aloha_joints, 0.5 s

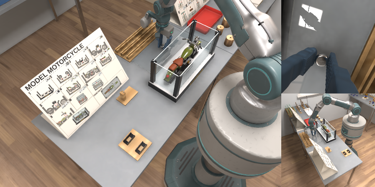R joints 24 64 86 0 31 66, 584 -249 781, -1 0 -100, 100 0 -1, 25. Torso joints 267. Base. Camera 71 545 1706, 36 -42 -83, -78 -63 -2
[0.422, 1.117, 1.495, 0.002, 0.533, 1.146, 0.28, 0.267, 0.000, 0.000, 0.000]

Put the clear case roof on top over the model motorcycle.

[0.422, 1.007, 1.547, 0.000, 0.591, 1.147, 0.16, 0.267, 0.000, 0.000, 0.000]
